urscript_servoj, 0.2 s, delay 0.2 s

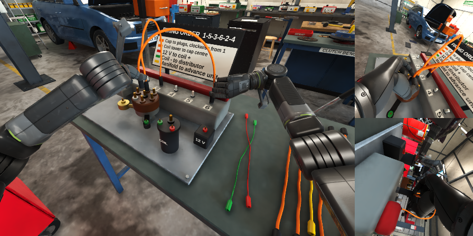R joints 87 19 -31 30 116 -98 -152, 681 -129 153, 52 79 -32, -81 58 12, 0, tips 17 37 106, 19 53 108, 7 45 62, -11 44 56, -22 42 51. L joints 89 33 -58 107 26 -91 129, 651 122 228, 69 -50 -53, -59 -81 0, 0, tips 18 -36 106, 19 -54 108, 6 -46 62, -10 -43 56, -22 -42 51. Torso joints 174. Base. Head 0 30. Camera 172 0 444, 77 0 -64, 0 -100 0
servoj([1.5156, 0.3290, -0.5456, 0.5275, 2.0325, -1.7106, -2.6559]) # right
rq_move(255) # right
set_thumb([0.017, 0.037, 0.106]) # right
set_index([0.019, 0.053, 0.108]) # right
set_middle([0.007, 0.045, 0.062]) # right
set_ring([-0.011, 0.044, 0.056]) # right
set_little([-0.022, 0.042, 0.051]) # right
servoj([1.5523, 0.5681, -1.0059, 1.8594, 0.4569, -1.5823, 2.2481]) # left
rq_move(255) # left
set_thumb([0.018, -0.036, 0.106]) # left
set_index([0.019, -0.054, 0.108]) # left
set_middle([0.006, -0.046, 0.062]) # left
set_ring([-0.010, -0.043, 0.056]) # left
set_little([-0.022, -0.042, 0.051]) # left
set_torso([0.174])
set_base([0.000, 0.000, 0.0000])
set_head([-0.0015, 0.5227])

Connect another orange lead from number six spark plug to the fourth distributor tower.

servoj([1.5125, 0.3231, -0.5496, 0.5072, 2.0230, -1.7154, -2.6644]) # right
set_thumb([0.021, 0.060, 0.089]) # right
set_index([0.025, 0.031, 0.090]) # right
set_middle([0.007, 0.045, 0.063]) # right
set_ring([-0.010, 0.043, 0.057]) # right
set_little([-0.021, 0.042, 0.051]) # right
servoj([1.5565, 0.5661, -1.0044, 1.8556, 0.4590, -1.5826, 2.2455]) # left
set_thumb([0.019, -0.049, 0.099]) # left
set_index([0.022, -0.041, 0.100]) # left
set_middle([0.006, -0.046, 0.061]) # left
set_ring([-0.010, -0.044, 0.056]) # left
set_torso([0.173])
set_base([0.000, 0.000, 0.0005])
set_head([-0.0036, 0.5248])
